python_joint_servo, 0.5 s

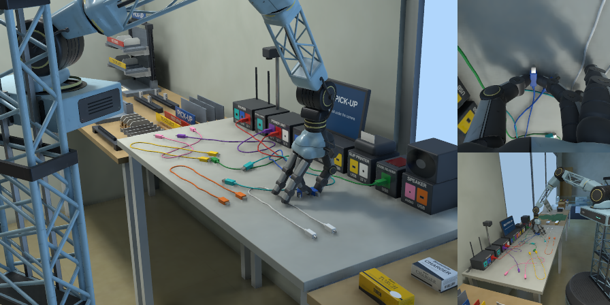R joints 69 63 31 98 -48 33 -157, 537 -472 24, 5 5 -100, -84 54 -1, 8, tips 0 -18 175, 30 104 173, 0 14 178, -30 102 174. Torso joints 634. Base. Camera -932 -1194 705, 78 53 -33, 55 -83 -4
arm.servo_j([1.207, 1.108, 0.544, 1.714, -0.846, 0.568, -2.748])
arm.gripper.move(0.008)
arm.move_thumb(0.000, -0.018, 0.175)
arm.move_index(0.030, 0.104, 0.173)
arm.move_middle(0.000, 0.014, 0.178)
arm.move_ring(-0.030, 0.102, 0.174)
torso.move(0.634)
base.move(0.000, 0.000, 0.000)

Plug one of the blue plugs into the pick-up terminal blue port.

arm.servo_j([1.209, 1.102, 0.539, 1.732, -0.849, 0.560, -2.743])
arm.gripper.move(0.000)
arm.move_thumb(0.000, -0.009, 0.172)
arm.move_index(0.030, 0.102, 0.174)
arm.move_middle(0.000, 0.001, 0.173)
arm.move_ring(-0.030, 0.107, 0.171)
